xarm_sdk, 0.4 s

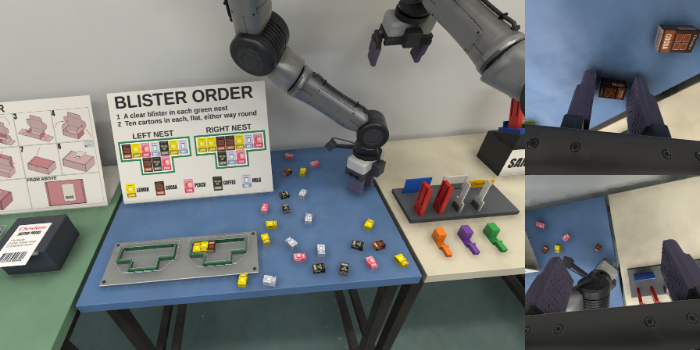R 269 -135 324, 37 0 -93, 0 -100 0, 94. L 160 -65 17, 0 0 -100, 63 -77 0, 35. Base. Camera -456 207 576, 78 0 -63, -6 -100 -6
right.set_servo_cartesian([269.0, -135.0, 323.5, 179.9, -22.0, 0.1])
right.set_gripper_position(850)
left.set_servo_cartesian([159.9, -64.9, 16.8, 179.9, -0.1, 39.2])
left.set_gripper_position(313)
base.move(0.0, 0.0, 0.0)

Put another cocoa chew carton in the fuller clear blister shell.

left.set_servo_cartesian([159.7, -65.1, 17.3, 179.9, -0.1, 39.2])
left.set_gripper_position(187)
base.move(0.0, -0.1, 0.0)
